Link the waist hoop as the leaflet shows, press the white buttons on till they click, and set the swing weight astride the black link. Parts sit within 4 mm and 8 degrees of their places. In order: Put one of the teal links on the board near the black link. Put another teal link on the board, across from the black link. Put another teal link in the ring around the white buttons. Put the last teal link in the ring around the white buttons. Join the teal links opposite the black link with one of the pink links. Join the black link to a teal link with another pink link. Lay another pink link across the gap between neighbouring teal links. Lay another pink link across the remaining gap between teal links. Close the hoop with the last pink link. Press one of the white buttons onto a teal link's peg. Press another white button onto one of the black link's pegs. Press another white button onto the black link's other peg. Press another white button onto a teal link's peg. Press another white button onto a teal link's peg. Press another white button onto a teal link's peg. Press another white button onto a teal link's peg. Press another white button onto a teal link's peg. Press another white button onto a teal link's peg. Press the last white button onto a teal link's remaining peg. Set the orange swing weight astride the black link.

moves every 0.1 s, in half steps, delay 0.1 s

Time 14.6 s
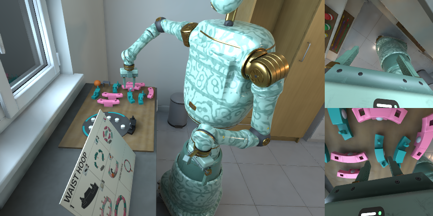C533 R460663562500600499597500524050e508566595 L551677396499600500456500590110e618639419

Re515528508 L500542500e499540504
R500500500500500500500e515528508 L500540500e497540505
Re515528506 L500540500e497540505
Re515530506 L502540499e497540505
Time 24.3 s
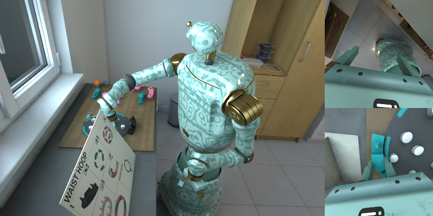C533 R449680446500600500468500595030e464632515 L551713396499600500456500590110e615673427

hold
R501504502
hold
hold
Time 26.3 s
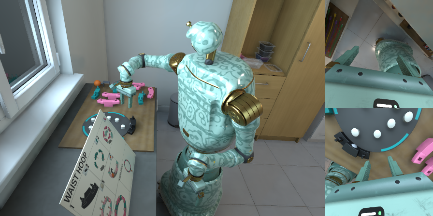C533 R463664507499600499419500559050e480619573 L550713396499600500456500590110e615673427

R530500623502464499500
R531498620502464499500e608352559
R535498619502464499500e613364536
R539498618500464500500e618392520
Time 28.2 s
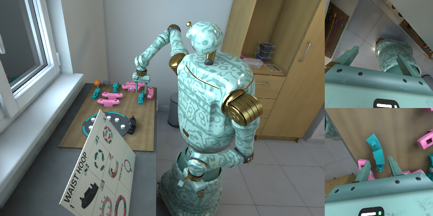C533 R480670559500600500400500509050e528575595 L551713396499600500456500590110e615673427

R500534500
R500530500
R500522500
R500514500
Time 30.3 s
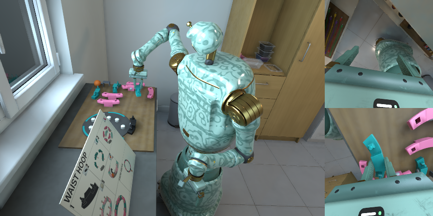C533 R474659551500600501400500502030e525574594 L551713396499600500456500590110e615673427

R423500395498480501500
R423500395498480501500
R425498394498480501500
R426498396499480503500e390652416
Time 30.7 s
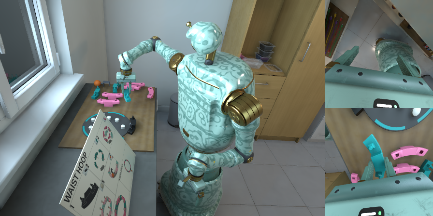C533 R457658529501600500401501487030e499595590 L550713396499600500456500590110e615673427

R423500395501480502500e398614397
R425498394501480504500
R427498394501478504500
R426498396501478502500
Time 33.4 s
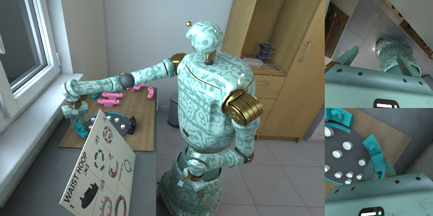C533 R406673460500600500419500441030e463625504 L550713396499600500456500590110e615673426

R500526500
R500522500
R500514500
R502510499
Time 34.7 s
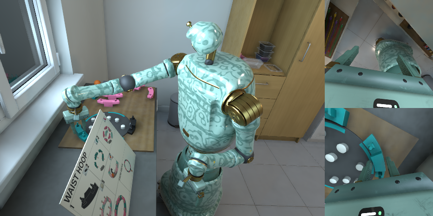C533 R407680460501600501419501442041e464627503 L550713396499600500456500590110e615673426

hold
hold
hold
R500484500
R501464502500500500505
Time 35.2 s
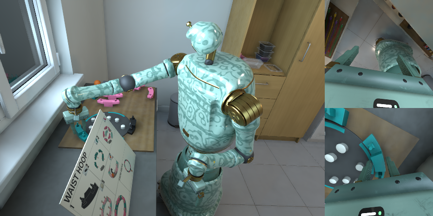C533 R407680460501600501419501441041e464627502 L550713396499600500456500590110e615673426

R503440508
R503426522500504500500e488482533
R509438560500510500500e486498574
R516462600500514500500e494514609
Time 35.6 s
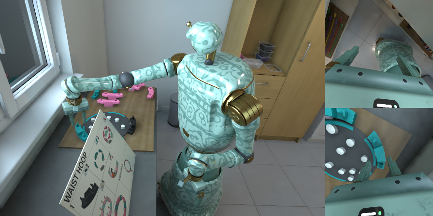C533 R407667463500600501418500443046e462625506 L550713396499600500456500590110e615673426

R521484621500516500500
R522494625499518498500
R524502625501520497500
R525502627501520497500
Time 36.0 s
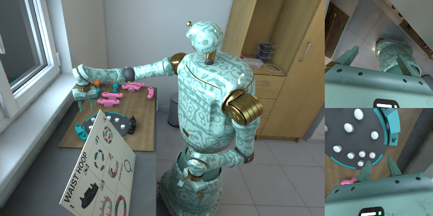C533 R412664489499600501411499454046e463628532 L550713396499600500456500590110e615673426

R524500625499518498500
R523500627499518498500
R522500625499520498500
R524500625499520498500e550482589
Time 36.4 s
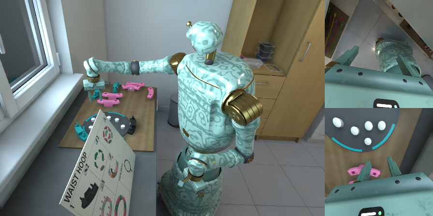C533 R417664515499600501406499467046e470627556 L550713396499600500456500590110e615673426

R525500627501520497500
R524500625501520497500
R524500623499518498500
R524502625499518498500
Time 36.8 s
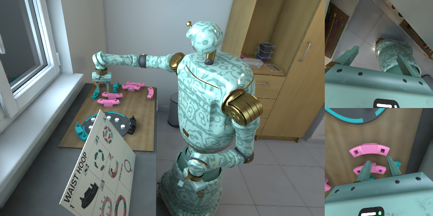C533 R422664542500600500402500482046e482621575 L550713396499600500456500590110e615673426

R524500623500518500500
R524498623500520500500
R523498621500518500500
R521500615500518500500
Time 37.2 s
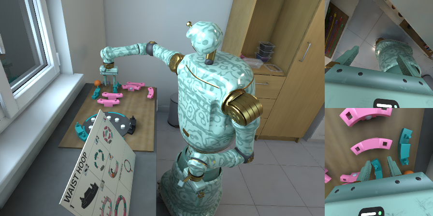C533 R427664569500600500400500495046e495603588 L550713396499600500456500590110e615673426

R519508601500516500500
R515518577500510500500
R509522546
R504520520500502500500
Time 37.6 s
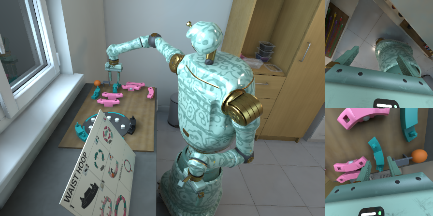C533 R431667589500600500400500505046e499590590 L550713396499600500456500590110e615673426

R502516506
R500510500
hold
hold
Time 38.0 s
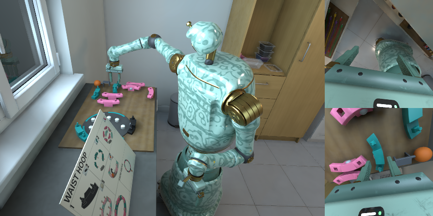C533 R431670591500600500400500505046e499591590 L550713396499600500456500590110e615673426

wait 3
R500506500500500500504
R499516498
R497528499
R498534501
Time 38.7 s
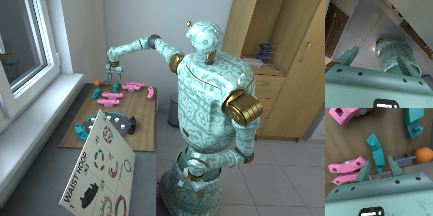C533 R431671590500600500400500505050e499592590 L550713396499600500456500590110e615673426

R500528500
R502522499
R502514499
R502508499
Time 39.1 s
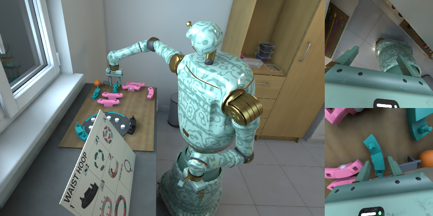C533 R430678590500600500400500505050e497596590 L550713396499600500456500590110e615673426

hold
R500500500
R500500500500502500460
R500500500500502500460
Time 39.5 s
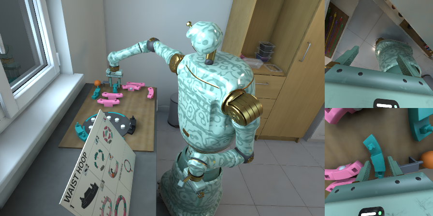C533 R430679590500600500400500505050e497597589 L550713396499600500456500590110e615673426

R500498500500500500470
hold
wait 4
R502498499
hold
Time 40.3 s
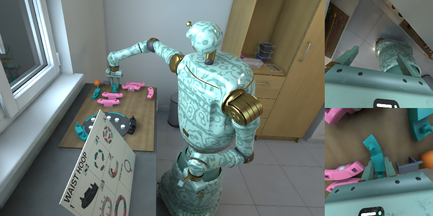C533 R430679590500600500400500506030e497597589 L550713396499600500456500590110e615673426

hold
hold
R500486500
R500470500
R502446499
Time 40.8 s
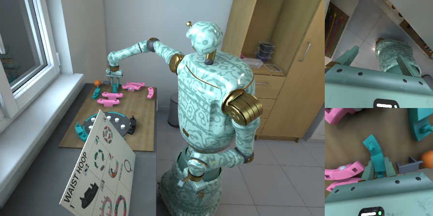C533 R430678590500600500400500506030e497596590 L550713396499600500456500590110e615673426

R501426496
R492418471500506500500
R484424440500512500500e497498499
R476454409499518498500
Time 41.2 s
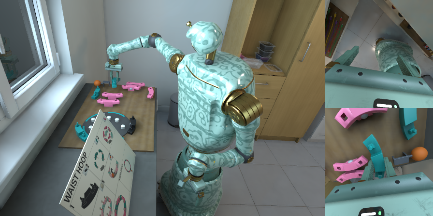C533 R430664588499600500400499508030e499589590 L550713396499600500456500590110e615673426

R472484389499520498500
R469500386500522500500
R466500385500522500500
R465498381500520500500
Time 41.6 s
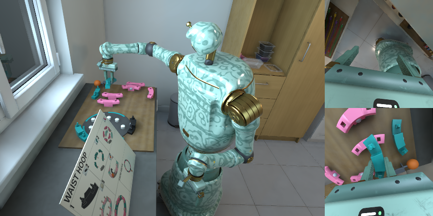C533 R424658566500600500402500522030e493608587 L550713396499600500456500590110e615673427

R465496375501520502500
R468498378501520502500
R469498380500520500500
R469498382498522501500
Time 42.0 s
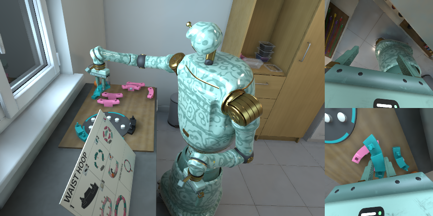C533 R417658540500600501407500537030e479621571 L550713396499600500456500590110e615673427

R469498382499522503500
R470504384501520502500
R473516393500520500500e463516407
R482538426498516501500e484528432
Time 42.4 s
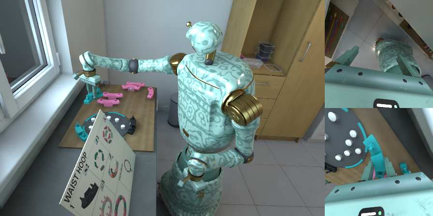C533 R410658515500600501414500551030e467623553 L550713396499600500456500590110e615673427

R491554461498510501500
R498548488498506501500
R501532497
R501518502
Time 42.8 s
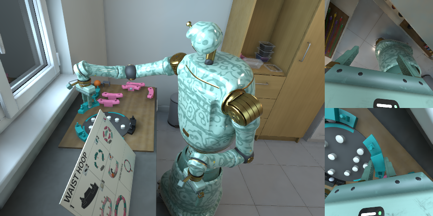C533 R407668504501600501419500559030e465628542 L550713396499600500456500590110e615673426

R501512502
hold
hold
hold
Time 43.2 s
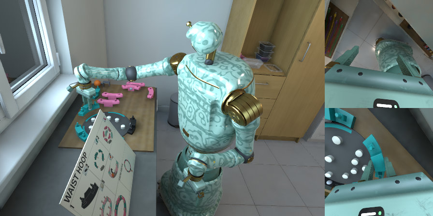C533 R407671504500600500419500559030e466630542 L550713396499600500456500590110e615673426

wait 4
R503504501
R503512501
R503520501
R502526499502500499500
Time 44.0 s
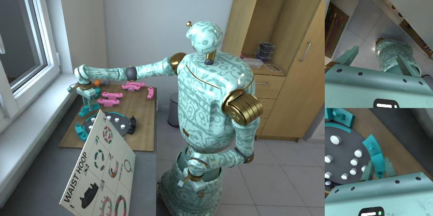C533 R407672504500600500419500559030e466631542 L550713396499600500456500590110e615673426

R500526500
R500524500
R502518499
R502510499
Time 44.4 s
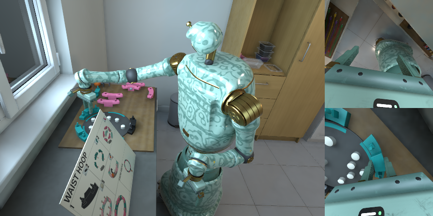C533 R407678504501600501419500559030e467633541 L550713396499600500456500590110e615673426

R502504499
R502504499
hold
hold
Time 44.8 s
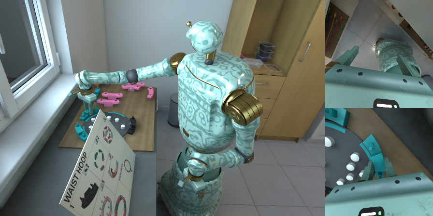C533 R407680504500600501419500559030e468634541 L550713396499600500456500590110e615673426

R503502501499500498511
hold
R500500500
hold
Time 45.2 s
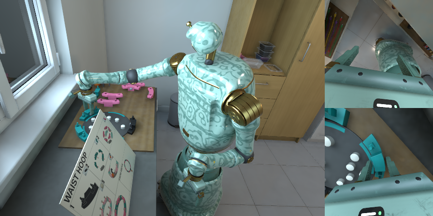C533 R407680504501600500419501559041e468634542 L550713396499600500456500590110e615673426

hold
hold
R501484502
R501468502501500502509
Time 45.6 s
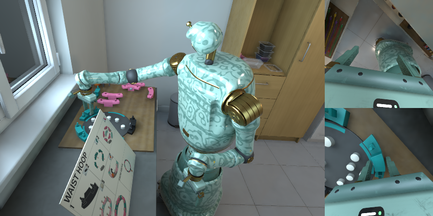C533 R407680504501600500419501559041e467634541 L550713396499600500456500590110e615673426

R501446508501498502500
R499434523500492500500
R497446562500480500500
R497472598499470498500
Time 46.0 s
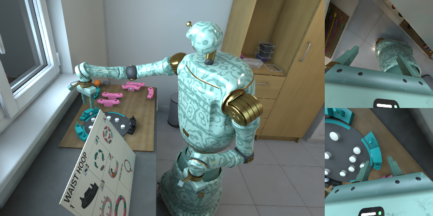C533 R407668508500600500416500555050e466629544 L550713396499600500456500590110e615673426

R495490618499466498500
R494498622500466500500e526500553
R495498618501466502500
R495500618500466500500
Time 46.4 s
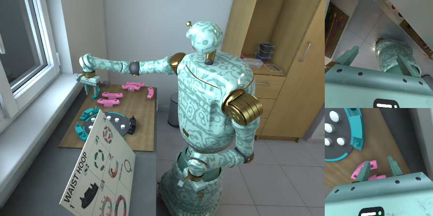C533 R406666533500600500405500532050e471627556 L550713396499600500456500590110e615673426

R493500620500466500500
R494500616501468502500
R496506596503474501500
R497510575503480501500
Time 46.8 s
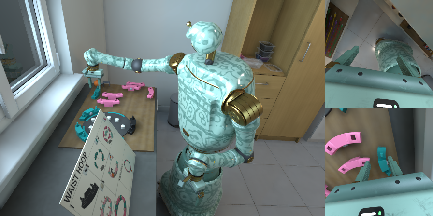C533 R405666558500600500400500508050e475625564 L550713396499600500456500590110e615673426

R498514545501488502500
R499516521500494500500
R501512508
R500508500
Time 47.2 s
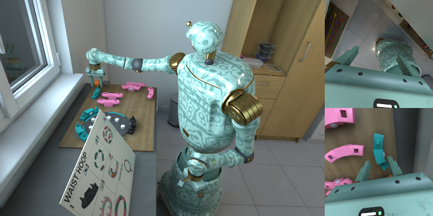C533 R404669567500600500400500500050e475625565 L550713396499600500456500590110e615673426

R500504500
hold
hold
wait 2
R500506500
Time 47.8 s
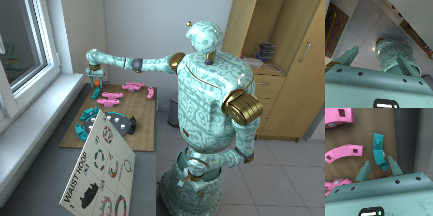C533 R404670567500600500400500500050e475625565 L550713396499600500456500590110e615673426

R500516500
R499528498
R500534500501500502500
R502530499
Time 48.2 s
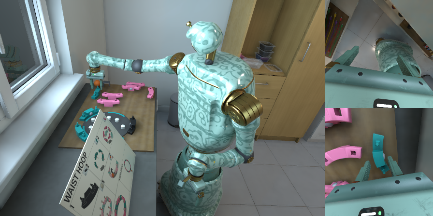C533 R404674567500600500400500500050e475626564 L550713396499600500456500590110e615673426

R502522499
R500514500
R500508500
hold
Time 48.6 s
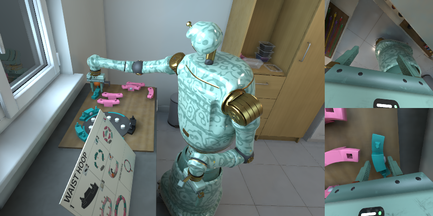C533 R404679567500600500400500500050e476628564 L550713396499600500456500590110e615673426

hold
R500500500500500500460
R500500500500500500460
R502498499500500500462
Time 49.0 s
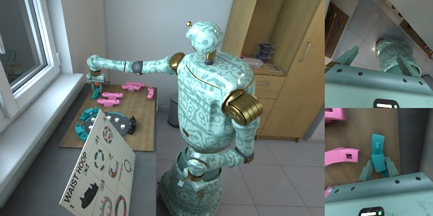C533 R404679567500600500400500500030e476629564 L550713396499600500456500590110e615673426

R502498499
hold
hold
R500486500
R500470500
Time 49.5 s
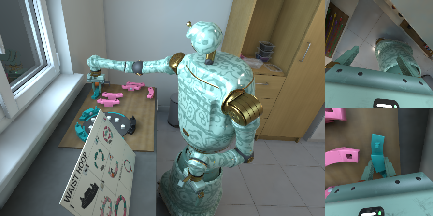C533 R404679567500600500400500500030e476629564 L550713396499600500456500590110e615673426

R503444501
R507426496500496500500
R525422475500478500500
R549432450500460500500
